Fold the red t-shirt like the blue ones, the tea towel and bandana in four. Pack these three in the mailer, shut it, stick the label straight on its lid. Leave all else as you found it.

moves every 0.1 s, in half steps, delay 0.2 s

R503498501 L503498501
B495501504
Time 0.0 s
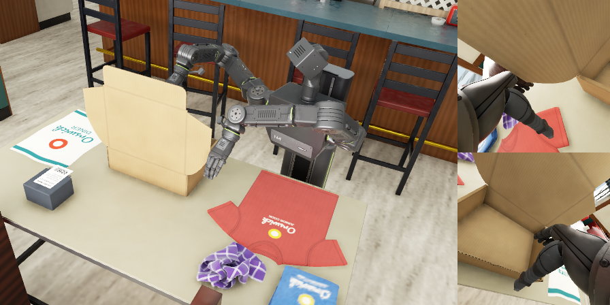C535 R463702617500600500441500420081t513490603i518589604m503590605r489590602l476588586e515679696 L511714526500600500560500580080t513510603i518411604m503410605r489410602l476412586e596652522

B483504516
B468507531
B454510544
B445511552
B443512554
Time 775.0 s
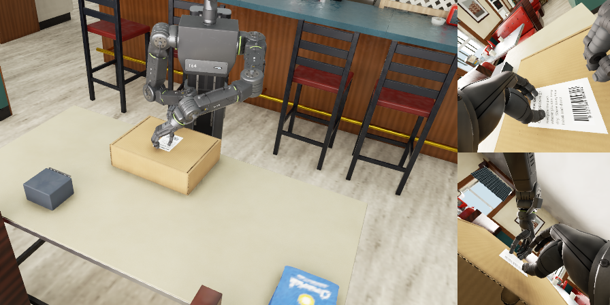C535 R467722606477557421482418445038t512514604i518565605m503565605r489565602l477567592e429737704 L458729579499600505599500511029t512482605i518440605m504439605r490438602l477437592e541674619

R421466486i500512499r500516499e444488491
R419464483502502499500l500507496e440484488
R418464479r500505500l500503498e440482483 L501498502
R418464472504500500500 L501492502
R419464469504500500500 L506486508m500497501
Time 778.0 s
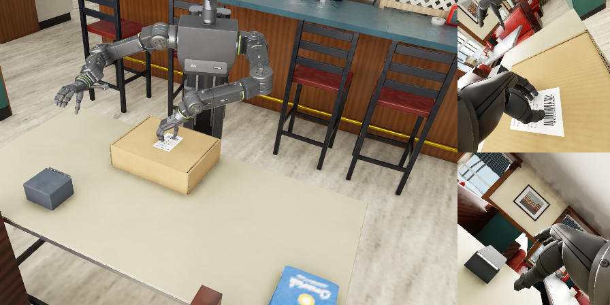C535 R367698580482574435480432429081t513490603i518589604m503589605r490590602l477587586e369691699 L461729591499600505599500511029t512482605i518440605m503440605r490438602l477437592e551670619

L503498501
R499498503 L501490502
L508484507m500499501
L521482514m500499500
L532486519e530482501
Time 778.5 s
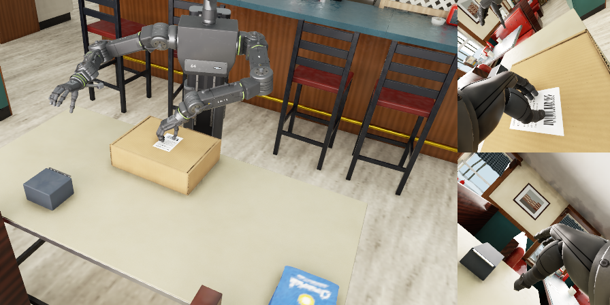C535 R364698580482574435480433429081t513490603i518589604m503589605r490590602l477587586e368689700 L461729591499600505599500511030t512482605i518440605m504439605r490438602l477437592e551670619

L541496524m500501500
L535504520
L525510514
L513514507
L505512504
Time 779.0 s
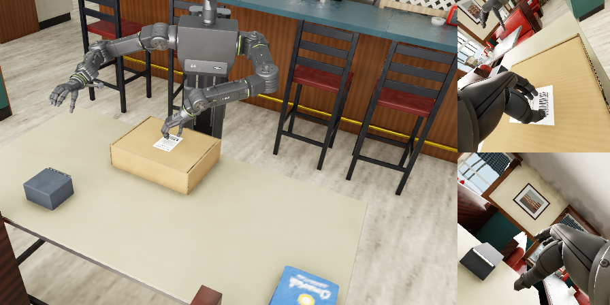C535 R364698580482574435480433429081t513490603i518589604m503589605r490590602l477587586e368689700 L466727594499600505599500511030t512482605i518440605m504439605r490438602l477437592e557668619

L501508502
hold
Lm500499500
hold
L504498503
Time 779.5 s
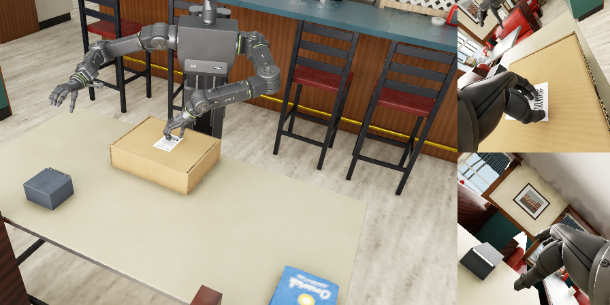C535 R364698580482574435480433429081t513490603i518589604m503589605r490590602l477587586e368689700 L467729594499600505599500511029t512482605i518440605m504440605r490438602l477437592e558669620

L504490503m499498500
L499484507
L491480518
L485486528m500501500
L482494536
L484504531
L490510521
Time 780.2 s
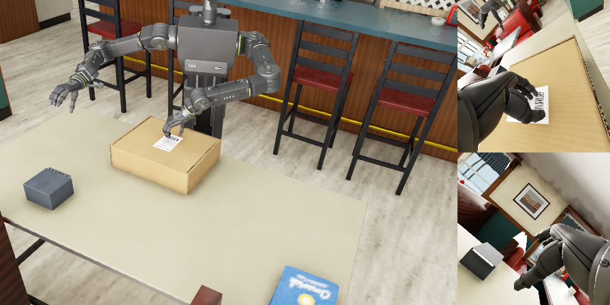C535 R364698580482574435480433429081t513490603i518589604m503589605r490590602l477587586e368689700 L466727597499600505599500511030t512482605i518440605m503439605r490438602l477437592e558667619

L498514510
L503514505
L504510503
hold
hold
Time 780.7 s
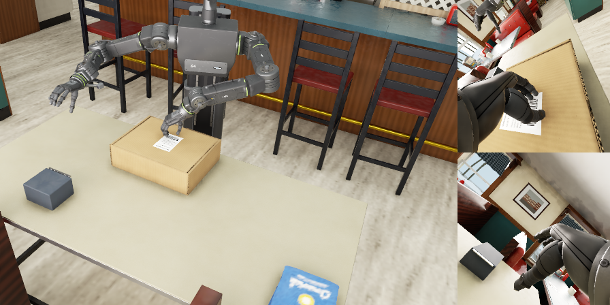C535 R364698580482574435480433429081t513490603i518589604m503589605r490590602l477587586e368689700 L464729600499600505599500511029t512482605i518440605m503440605r490438602l477437592e557668619

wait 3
Lm501499501
hold
hold
Lm500499501
L502500504
L502494504
L504486503
L507470501
L514456497e512474501
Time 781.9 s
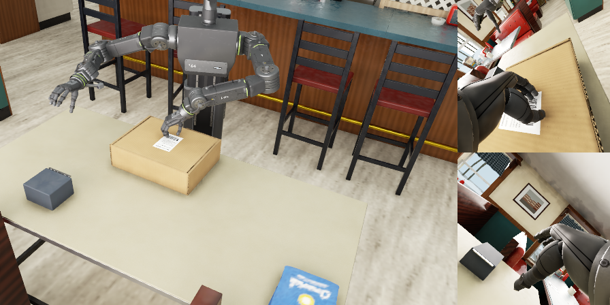C535 R364698580482574435480433429081t513490603i518589604m503589605r490590602l477587586e368689700 L464729600499600505599500511029t512482605i518440605m504440605r490438602l477437592e557668619

L525446492497494504500e526464502
L535442485495490507500
L545446477494486510500
L550450470494486510500
L556460465494486510500
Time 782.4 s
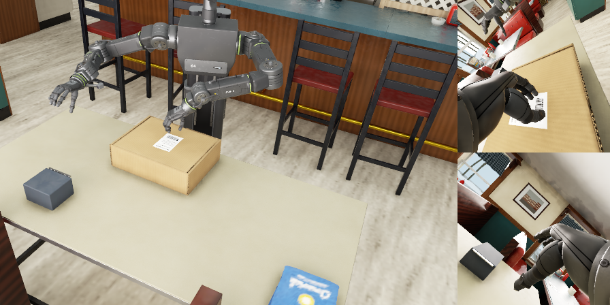C535 R364698580482574435480433429081t513490603i518589604m503589605r490590602l477587586e368689700 L467722598498600504599502513030t512482605i518440605m504439606r490438602l477437592e561663620

L559468461494486510500
L561476460494488510500
L562480459496488509500
L559486461496490506500
L552492465496492506500
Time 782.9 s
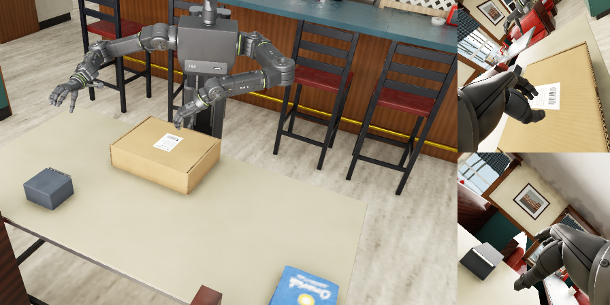C535 R364698580482574435480433429081t513490603i518589604m503589605r490590602l477587586e368689700 L477714591491600499597509522030t512482605i518440605m504439606r490438602l477437592e573660623

L540496473497494504500e523502511
L527498482
L516498492498498501500
hold
hold
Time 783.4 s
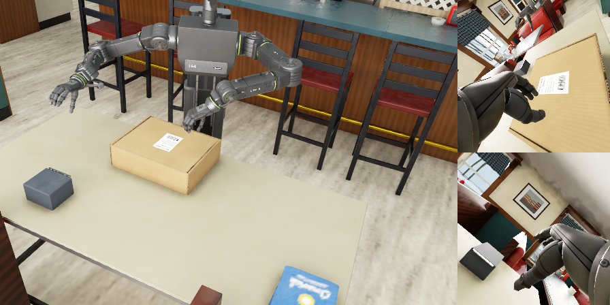C535 R364698580482574435480433429081t513490603i518589604m503589605r490590602l477587586e368689700 L487712584487599496595514527030t512482605i518440605m504439606r490438602l477437592e579661626

hold
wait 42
L498500501
L493502499502502499500
L484504495503504496500
L475508490504506495500
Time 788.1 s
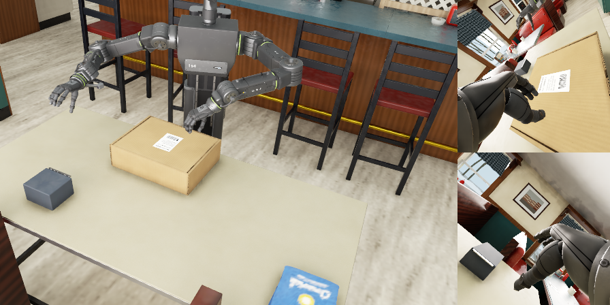C535 R364698580482574435480433429081t513490603i518589604m503589605r490590602l477587586e368689700 L487712583487599496595514528030t512482605i518440605m504439606r490438602l477437592e580661626

L467514488504508494500
L461518486505510493500
L459522485504510491500
L459522485504510491500
L460526487504510491500
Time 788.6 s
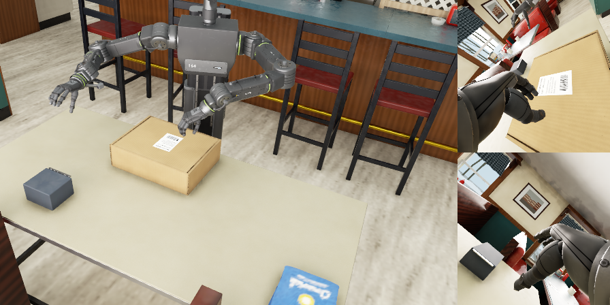C535 R364698580482574435480433429081t513490603i518589604m503589605r490590602l477587586e368689700 L481715581491600500597509523030t512482605i518440605m504439606r490438602l477437592e573663623

L461528486504510491500
L462530488504510491500
L464532487504508491500
L465532489502506495500
L468534489501504497500
